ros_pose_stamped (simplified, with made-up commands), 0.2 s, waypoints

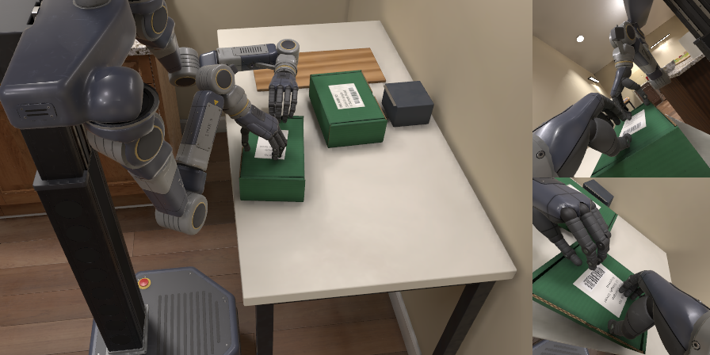R 341 57 96, -6 1 -100, 98 -16 -6, 54, tips 15 13 124, 20 82 125, 4 82 125, -12 82 122, -28 84 109. L 389 157 105, -16 -71 -68, 15 67 -73, 25, tips 15 -27 124, 21 -68 126, 4 -67 125, -13 -67 122, -28 -71 109. Base. Camera 239 -920 973, 8 70 -71, 99 -12 0
right_pose: {position: {x: 0.3413, y: 0.0572, z: 0.0959}, orientation: {x: -0.762, y: -0.647, z: 0.019, w: 0.023}}
right_gripper: {position: 0.0543}
right_thumb: {thumb_x: 0.0151, thumb_y: 0.0126, thumb_z: 0.1242}
right_index: {index_x: 0.0197, index_y: 0.0823, index_z: 0.1253}
right_middle: {middle_x: 0.0035, middle_y: 0.0815, middle_z: 0.1249}
right_ring: {ring_x: -0.0125, ring_y: 0.0820, ring_z: 0.1216}
right_little: {little_x: -0.0279, little_y: 0.0841, little_z: 0.1088}
left_pose: {position: {x: 0.3886, y: 0.1569, z: 0.1046}, orientation: {x: -0.100, y: -0.912, z: 0.395, w: 0.046}}
left_gripper: {position: 0.0250}
left_thumb: {thumb_x: 0.0154, thumb_y: -0.0274, thumb_z: 0.1237}
left_index: {index_x: 0.0207, index_y: -0.0676, index_z: 0.1256}
left_middle: {middle_x: 0.0043, middle_y: -0.0671, middle_z: 0.1249}
left_ring: {ring_x: -0.0128, ring_y: -0.0674, ring_z: 0.1215}
left_little: {little_x: -0.0280, little_y: -0.0705, little_z: 0.1094}
base: {forward: 0.0000, left: 0.0000, turn_left: 0.000}

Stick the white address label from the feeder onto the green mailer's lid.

right_pose: {position: {x: 0.3437, y: 0.0798, z: 0.0934}, orientation: {x: -0.760, y: -0.650, z: 0.022, w: 0.026}}
right_gripper: {position: 0.0539}
right_thumb: {thumb_x: 0.0153, thumb_y: 0.0127, thumb_z: 0.1241}
right_index: {index_x: 0.0207, index_y: 0.0806, index_z: 0.1257}
right_middle: {middle_x: 0.0037, middle_y: 0.0816, middle_z: 0.1249}
right_ring: {ring_x: -0.0125, ring_y: 0.0814, ring_z: 0.1219}
left_pose: {position: {x: 0.3886, y: 0.1556, z: 0.1018}, orientation: {x: -0.100, y: -0.912, z: 0.396, w: 0.047}}
left_gripper: {position: 0.0351}
left_thumb: {thumb_x: 0.0149, thumb_y: -0.0169, thumb_z: 0.1252}
left_index: {index_x: 0.0213, index_y: -0.0683, index_z: 0.1257}
left_ring: {ring_x: -0.0126, ring_y: -0.0670, ring_z: 0.1215}
left_little: {little_x: -0.0278, little_y: -0.0706, little_z: 0.1094}
